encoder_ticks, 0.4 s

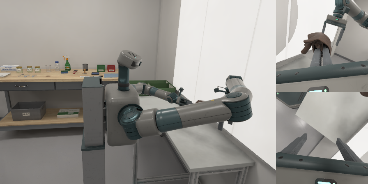R joints 113 29 -100 89 110 -92 -58, 636 -144 1030, 0 0 -100, 89 46 0, 110. L joints 68 59 -76 125 -119 0 -139, 598 73 1049, 44 -90 3, -83 -40 40, 6. Torso joints 606. Base. Camera -87 -1003 1536, 21 93 -31, 98 -21 4
3333,2375,913,3064,3296,1004,1383,110,2821,2721,1187,3465,693,2052,462,6,606,0,0,2048

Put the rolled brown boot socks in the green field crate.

3339,2283,922,2995,3314,999,1414,110,2834,2724,1175,3465,491,2050,263,5,605,0,0,2048
